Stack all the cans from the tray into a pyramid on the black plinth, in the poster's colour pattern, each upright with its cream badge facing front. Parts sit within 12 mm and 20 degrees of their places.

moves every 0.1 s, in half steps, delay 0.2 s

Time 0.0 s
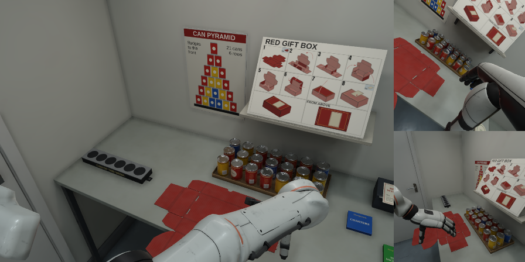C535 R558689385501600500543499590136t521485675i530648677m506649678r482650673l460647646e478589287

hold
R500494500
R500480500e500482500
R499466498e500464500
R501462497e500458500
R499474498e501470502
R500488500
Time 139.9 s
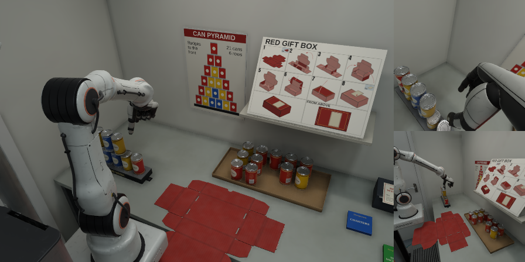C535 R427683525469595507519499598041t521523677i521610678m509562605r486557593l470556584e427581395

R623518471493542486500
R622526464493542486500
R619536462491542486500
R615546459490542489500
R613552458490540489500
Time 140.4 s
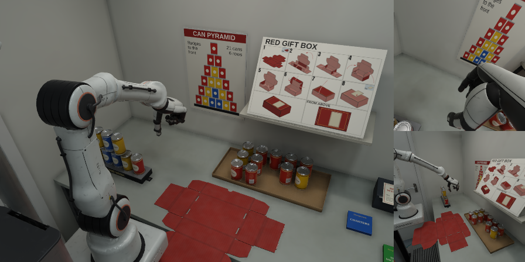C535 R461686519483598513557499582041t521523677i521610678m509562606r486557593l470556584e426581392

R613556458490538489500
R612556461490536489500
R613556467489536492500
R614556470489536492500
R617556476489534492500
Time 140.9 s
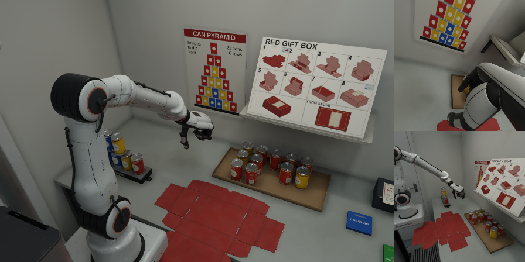C535 R492700508493599510583500556041t521523677i521610678m509562606r486557594l470556584e432582402

R617552480489534492500
R611548487490532494500
R598542496493526494500
R571530500495520494500
R540518501496512495500
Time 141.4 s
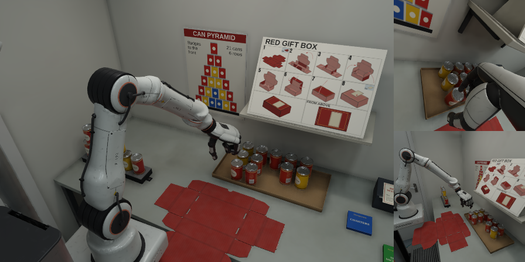C535 R523714503498600503596502528041t521523677i521610678m509562606r486557594l470556584e446588419

R518508500498506496500
hold
hold
hold
R499498498499500498500
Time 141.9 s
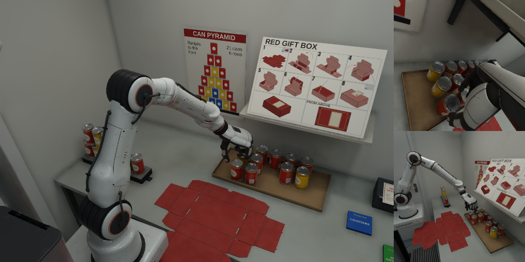C535 R534719503499600500598501518041t521523677i521610678m509562606r486557594l470556584e453593426

hold
R497504499
R496514497499496498500
R496524497
R496530497
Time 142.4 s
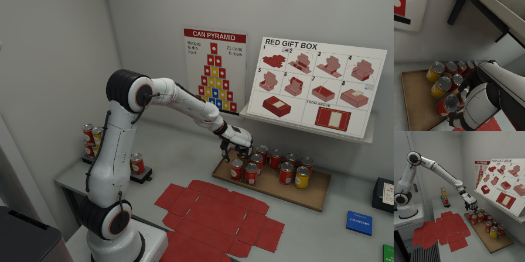C535 R534720503500600500598500518041t521523677i521610678m509562606r486557594l470556584e453593426

R499532498t500507500i500494500
R499530498t500512500i500489500
R499522498t500505500i500496500m500500499
Rt501514498i502487498m500500496r500500497l500500498
R499500498t502523494i503476494m500499495r500500496l501500496
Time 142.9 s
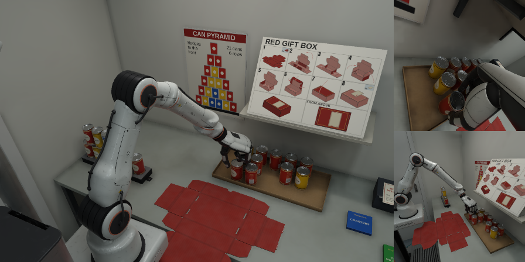C535 R533727503501600499598499520036t521527677i521606678m509562606r486557594l470556584e455595430

Rt503531491i504469491m500500495r500500496l501501496
Rm500500495r500500496l501501496
Rt503531491i504468491m500500496r500500496l501501497
Rm500500496r500501496l501501497
Rm500500496r500501496l500501497
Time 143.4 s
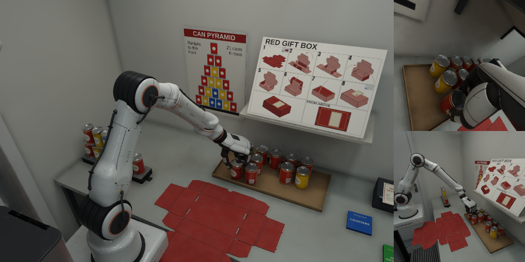C535 R533729503501600499598499520026t522534676i522601678m509562599r486557589l470556580e456596430

Rm500500496r500501496l500501497
Rm500500496r500501496l500501497
hold
R497496499m500501497r499501497l500501498
hold
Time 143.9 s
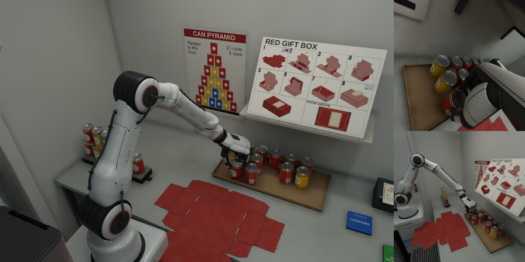C535 R533729503501600499598499520026t522534676i521601678m509562592r486558582l470558574e456596430

Rm500502498r499502498
hold
hold
R499482498500498500500
R499466498500494500500
R491454500502492499500
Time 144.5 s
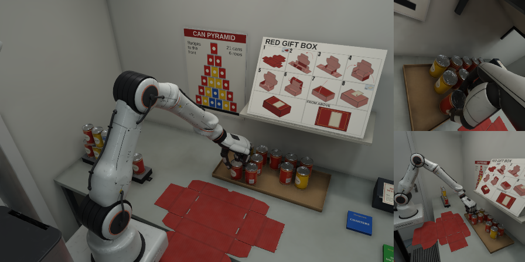C535 R533729503501600499598499520027t522534676i521601678m509564589r485560579l469559572e455596430

R478452504500490500500
R448448511500488500500
R419446516501486502500
R396448518501486502500
R383452520499488503500
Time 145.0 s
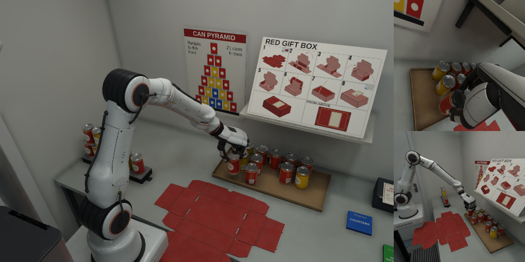C535 R528718504501600500596499528027t522534676i521601678m509564589r485560579l469559572e449591424

R377458520499488503500
R379460520499488503500
R376462519499488503500
R375464517499488503500
R374468515498490505500
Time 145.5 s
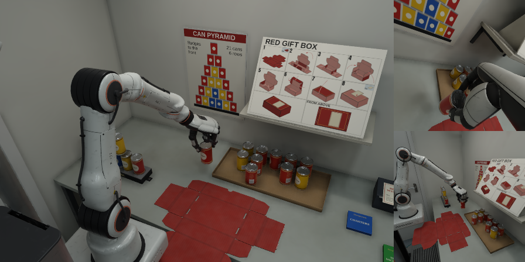C535 R497706510502600501592498539027t522534676i521601678m509564589r485560579l469559572e435584413

R376470514498490505500
R375472512500490504500
R373472511499490503500
R372474510497490504500
R372478510498490505500
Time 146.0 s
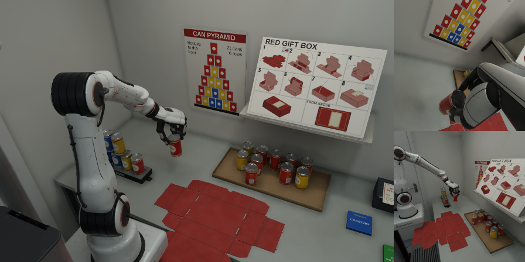C535 R463697515502600501588498547027t522534676i521601678m509564589r485560579l469559572e427582405

R373484507498490505500
R375490506500492504500
R392498505499494503500
R412504502497494504500t501530491i504469491r500501500
R445506500
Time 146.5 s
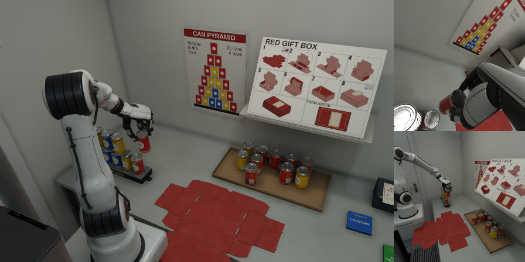C535 R428692517501600501584498554027t522534676i521601678m509564589r485560579l469559572e423582404

R475508499
R493504499
hold
R502498499501500502500
R502498499
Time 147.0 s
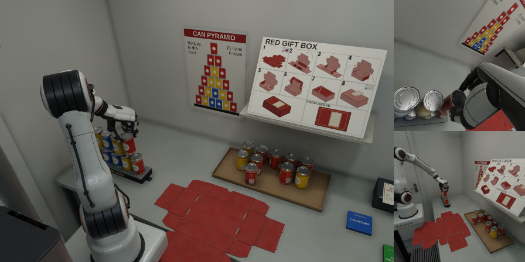C535 R414694517500600500583500556027t521534676i521601678m509564589r486561580l469559572e420583408

hold
R500498500
R499506503
R497514504
R499518503
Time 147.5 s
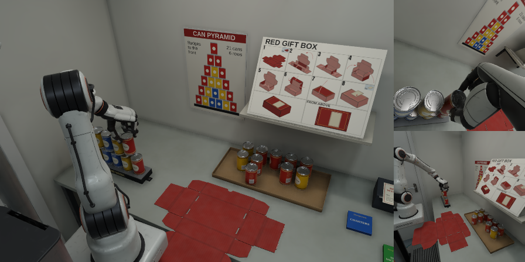C535 R414695518500600500583500556027t521534676i521601678m509564589r486561580l469559572e420583408

R500518500
R501512497
R501508497t502523494i503476494
R501504497t501508499i501492499
R501502497t500499500i500501500
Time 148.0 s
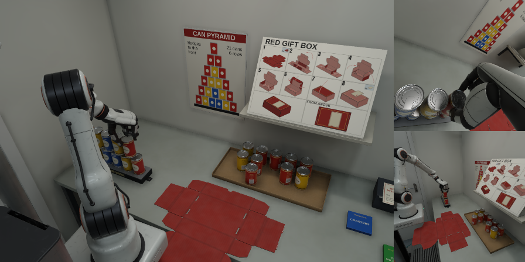C535 R413699519500600500582500557027t521534676i521601678m509564589r486561580l469559572e419584411

Rt500499500i500501500
Rt500499500i500502500
Rt500498500i500502500
Rt500493500i500505500m500499503r500499502l500499502
Rt500492500i500507500m500499508r500498506
Ri501504500m500499508r500498505l501497507
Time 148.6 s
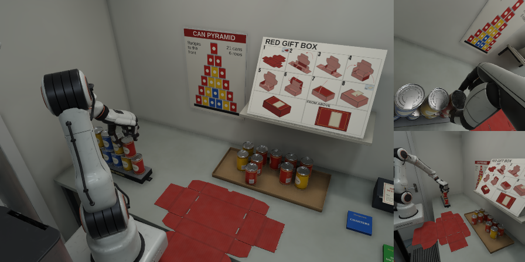C535 R413700518500600500583500556032t521531676i521604678m509564589r486561580l469559572e419584411

R504500498m500500509r500498509l501499504
Rm500499508l502497505
Rm500499507r500499507l501498504
R503498496r500500503l501498504
Rr500500502
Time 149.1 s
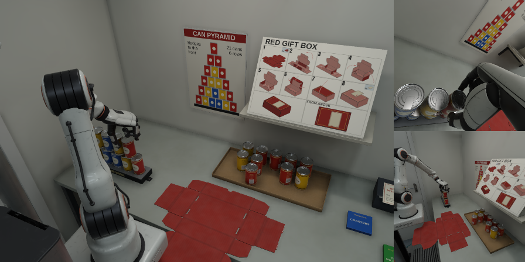C535 R414700519500600500583500556041t521523676i521610678m509562601r486557590l469556579e419584412

Rr500500501l500501502
R502490499
R502478499
R504462498l500500501
R505452497
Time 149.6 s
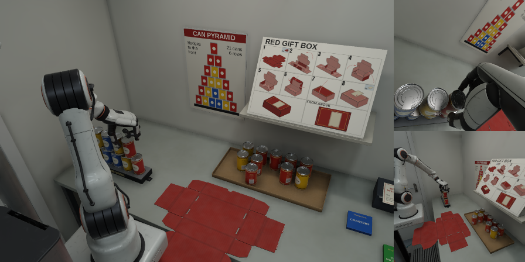C535 R414700518500600500583500557041t521523676i521610678m509562605r486557594l470555584e419584411

R522450499
R549460497
R581476493
R605494484
R620510477501504497500
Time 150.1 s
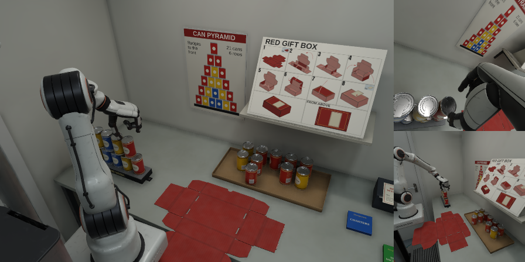C535 R419689518500600500582500557041t521523676i521610678m509562605r486557594l469555585e422582405

R620522472504508494500
R617530471506512493500
R618536473506516490500
R616542479506518488500
R616544483505518487500
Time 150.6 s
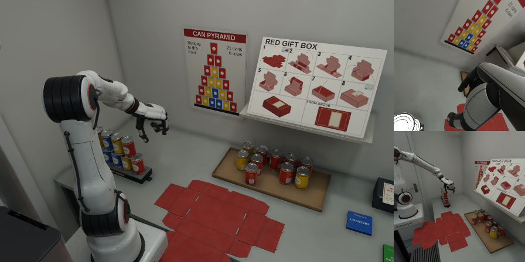C535 R450692513501600501585498553041t521523676i521610678m509562605r486557594l469555585e426581399

R617544489505516487500
R616542494506516488500
R618542497506516488500
R618540502505516487500
R618538506503512488500
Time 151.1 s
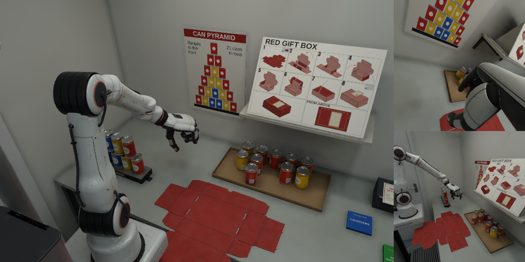C535 R482703510509599504591490539041t521523676i521610678m509562605r486557594l469555585e430583408

R618534511504510489500
R620534514503508492500
R619534519
R613530520
R602524520503502496500
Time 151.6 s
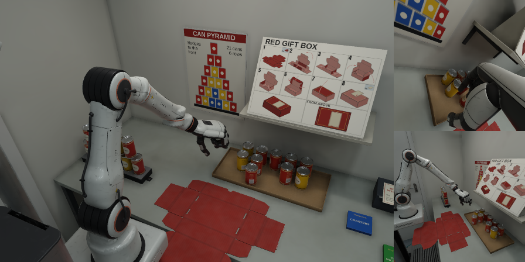C535 R515714512516599505594483529041t521523676i521610678m509562605r486557594l469555585e441589424

R579518518
R552512513
R528504507
hold
hold
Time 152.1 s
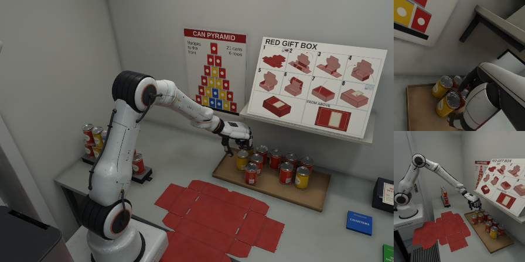C535 R539720517517598504594483528041t521523676i521610678m509562605r486557594l469555585e454597433

hold
hold
hold
R497500499
hold
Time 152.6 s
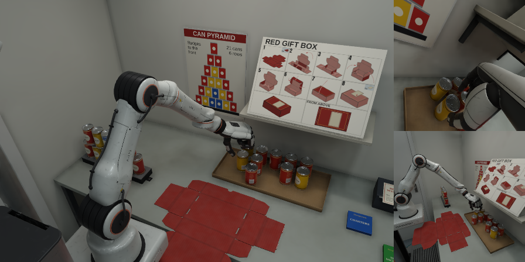C535 R540720517518598505594481528041t521523676i521610678m509562605r486557594l469555585e455598434

hold
hold
R502504499
R504512500502500499500
R504514500
R504514498
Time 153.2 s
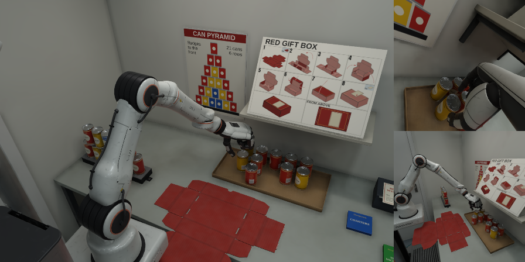C535 R541721518518598505594481528041t521523676i521610678m509562605r486557594l469555585e455598434

R502518499
R499526498t501503500i500498500
R499530498t501509500i500492500
R499528498t500512500i500489500
R499518498t500504500i500497500
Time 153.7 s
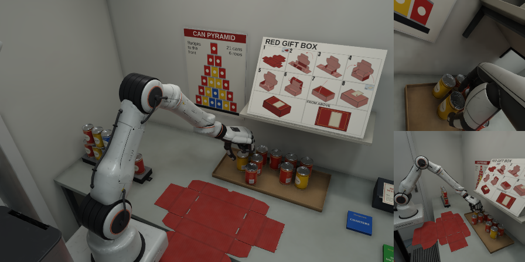C535 R541728518518598506594481528039t521525676i521609678m509562605r486557594l469555585e457601437

Rt500510498i501489498m500500497r500501497l501501497
Rt502521495i503478495m500499495r500500496l501501496
Rt503529492i504470492r500500496
Rm500500495r500500496l501501496
Rt503531492i504469492m500500495r500500496
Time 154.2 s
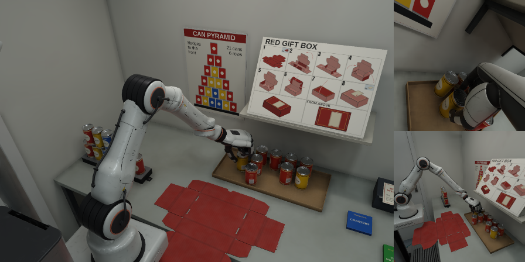C535 R541731518518598506594481528027t521533676i522602678m509561601r486557591l470556581e458602439

Rr500500496l501501497
Ri503469491m500500496r500501496l500501497
Rm500500496r500501496l500501497
hold
Rm500501497r499501496l500501497
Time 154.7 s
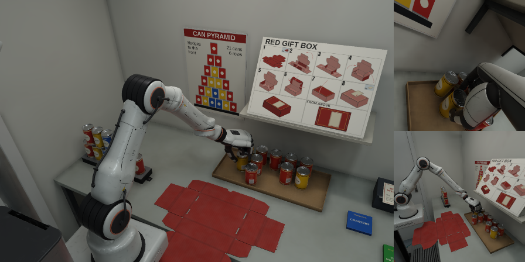C535 R541731518518598506594481528027t522533676i522601678m509561595r486558585l470557577e458602439

R501498497
hold
Rm500502498r500502499l500501499
hold
hold
R493486499499500498500
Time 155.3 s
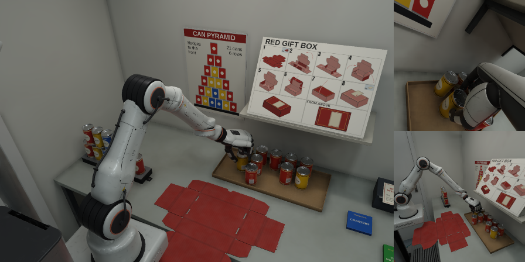C535 R541731518518598506594481528028t522533676i521601677m509563590r486560580l469559572e458602439

R481470498
R459450493502494499500
R434440487500486500500
R411436485500478500500
R394436486498474501500
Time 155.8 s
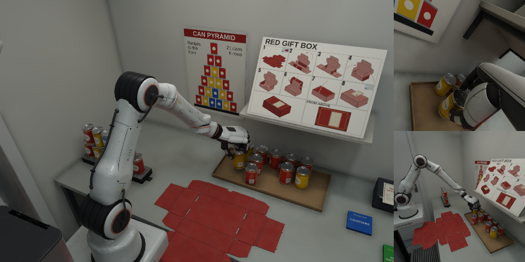C535 R535724517519598507593480531028t522533676i521601677m509564589r486560580l469560572e455598435

R389432490498470501500
R395428497499468503500
R399424501499468503500
R401422505499466503500
R400422508497466504500
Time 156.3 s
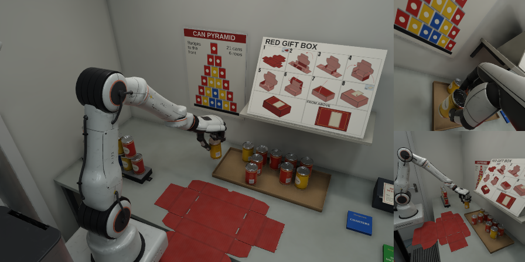C535 R507705515518598511582479553028t522533676i521601677m509564589r486560580l469560572e438585416

R400422509498466505500
R403426510500464504500
R405432509499464503500
R403438510499466503500
R399440515500464504500
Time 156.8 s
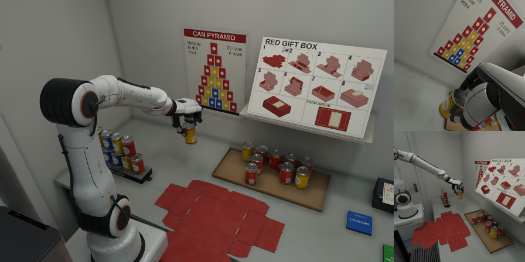C535 R481685517514598516561479576028t522533676i521601677m509564589r486560580l469560572e427581394

R394446515500462504500
R389450517499458503500
R381462519499454503500
R377474520500454504500
R373484522500452504500t502532491i505470492r499501499
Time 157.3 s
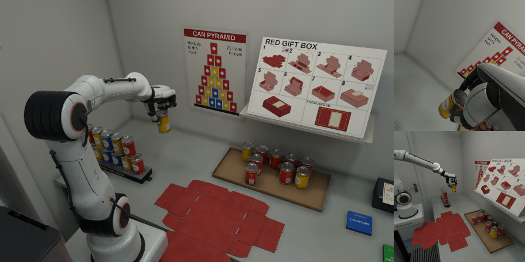C535 R452671521509598518531480593028t522533676i521601677m509564589r486560580l469560572e424581382

R373494522500452504500
R376498523501452506500
R379500524501452506500
R378500527503450505500
R376502528502448504500
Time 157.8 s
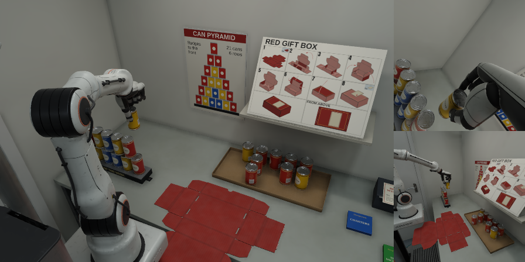C535 R422669527501598519493481598028t521533676i522601678m509564589r485561579l469560572e426581384

R379502529500448504500
R387504527501448506500
R415504522503456507500
R447504514503466505500
R474506506501480506500
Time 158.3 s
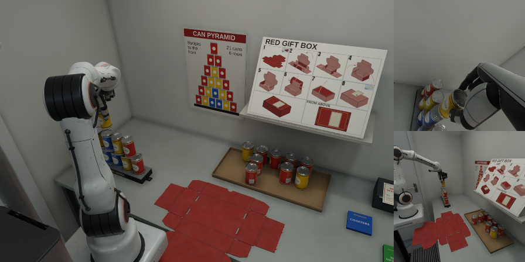C535 R387671535492598516446482582028t521533676i522601678m509564589r485561579l469560572e425582401

R492508502501492506500
R502504499502498504500
hold
hold
hold
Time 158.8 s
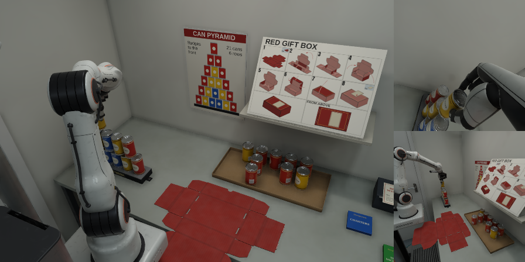C535 R381673536488598515436481574028t521533676i522601678m509564589r485561579l469560572e424583408

R500506500496500502500t504532491
R501514502494500501500
R503518501
R502516499499500498500
R501512497
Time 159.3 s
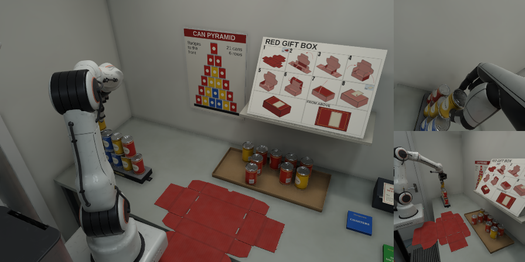C535 R381675537488598513436482575028t521533676i522601678m509564589r485561579l469560572e424583410

R501508497t503524494i502477494
R501504497t501508499i501492499
Rt500499500i500501500
Rt500499500
Rt500499500i500502500
Rt500498500i500502500
